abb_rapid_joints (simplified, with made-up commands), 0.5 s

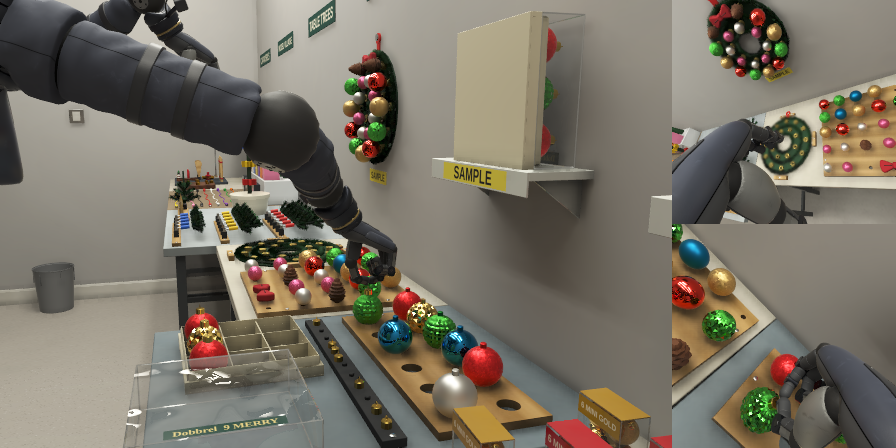R joints 66 38 -89 78 36 -58 75, 656 -245 70, 0 0 -100, 96 -29 0, 0, tips 17 38 107, 19 52 108, 6 43 74, -10 41 66, -22 40 59. L joints 92 42 -64 107 66 -97 57, 559 170 427, 0 0 -100, -100 0 0, 96, tips 15 12 123, 21 -106 124, 4 -106 125, -13 -107 122, -28 -104 102. Torso joints 764. Base. Camera -111 -965 377, 68 72 -18, 73 -69 0
T_ROB_R: MoveAbsJ [66.4,37.8,-89.5,77.6,36.4,-57.7,75.5], v10, fine, tool0;
T_ROB_R: g_MoveTo 0.0;
T_ROB_R: Set_thumb [17.4,38.4,106.8];
T_ROB_R: Set_index [19.0,52.1,108.4];
T_ROB_R: Set_middle [5.9,42.9,73.5];
T_ROB_R: Set_ring [-9.9,40.8,65.6];
T_ROB_R: Set_little [-21.7,39.5,59.3];
T_ROB_L: MoveAbsJ [91.6,42.2,-64.2,106.5,65.7,-97.3,56.9], v10, fine, tool0;
T_ROB_L: g_MoveTo 96.0;
T_ROB_L: Set_thumb [15.1,12.0,123.1];
T_ROB_L: Set_index [21.1,-105.7,124.2];
T_ROB_L: Set_middle [4.0,-106.2,125.3];
T_ROB_L: Set_ring [-12.5,-106.9,121.5];
T_ROB_L: Set_little [-28.1,-104.4,102.2];
Set_torso [763.5];
Set_base [0.0,0.0,0.0];

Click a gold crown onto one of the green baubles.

T_ROB_R: MoveAbsJ [64.2,36.2,-89.5,73.7,35.2,-54.9,75.5], v40, fine, tool0;
T_ROB_R: g_MoveTo 0.5;
T_ROB_R: Set_thumb [18.1,45.1,103.0];
T_ROB_R: Set_index [20.0,45.7,104.0];
T_ROB_R: Set_middle [5.9,43.0,70.6];
T_ROB_R: Set_ring [-9.9,40.8,62.6];
T_ROB_R: Set_little [-20.7,39.5,56.3];
T_ROB_L: MoveAbsJ [91.5,41.7,-64.5,105.7,65.4,-97.1,56.5], v10, fine, tool0;
